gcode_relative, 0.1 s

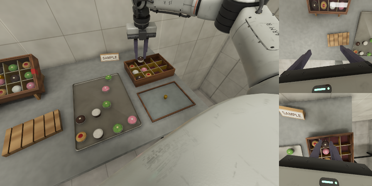R 598 -355 74, 13 -6 -99, -41 -91 1, 34. L 484 290 202, 0 0 -100, 0 -100 0, 128. Head -33 49. Camera 135 -43 410, 55 -36 -76, -55 -84 0

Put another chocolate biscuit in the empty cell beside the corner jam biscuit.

T1 G91 G1 X0.0 Y-0.1 Z-1.3 A0.0 B0.0 C0.0 S32.6
T2 G91 G1 X0.0 Y0.1 Z0.0
